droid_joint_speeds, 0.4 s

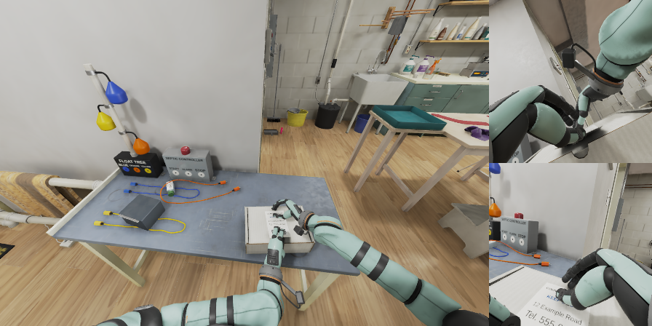R joints 31 39 -45 96 40 -23 62, 516 -64 94, 14 70 -70, 94 12 31, 11, tips 14 29 104, 17 52 105, 3 53 105. L joints 23 8 -70 92 81 80 -92, 415 -81 106, 81 -31 -50, -56 -16 -81, 14, tips 13 -26 105, 18 -53 106, 3 -52 105. Torso joints 286. Base. Camera 122 9 647, 78 9 -62, 11 -99 -1

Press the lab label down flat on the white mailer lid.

[0.00, 0.00, 0.00, 0.00, 0.00, 0.00, 0.00, 0.67, -0.004, -0.005, 0.001, 0.000, 0.000, 0.000, 0.000, 0.000, 0.000, -0.17, 0.10, -0.05, 0.29, -0.09, 0.05, -0.16, 0.83, 0.000, 0.000, 0.000, 0.000, 0.000, 0.000, 0.000, 0.000, 0.000, -0.001, 0.000, 0.000, 0.000]
